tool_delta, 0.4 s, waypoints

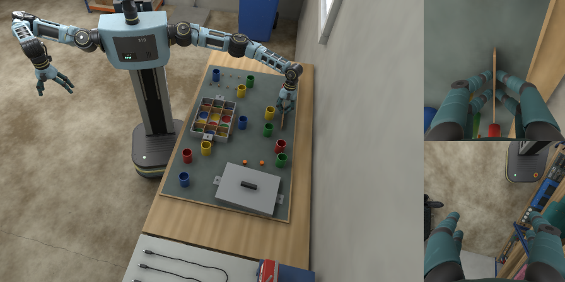R -705 903 980, 0 100 0, 99 0 13, 112, tips 19 -66 131, 19 66 131, -19 66 131, -19 -66 131. L 384 1090 1037, -4 98 -17, 97 0 -23, 1, tips 19 8 131, 19 -9 131, -19 -8 131, -19 8 131. Base. Camera 1135, 1 80 61, 100 -1 0

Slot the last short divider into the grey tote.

R500500500500500500500 L495498480500500501499t500485493i500523488m500519489r500482490 B500500500
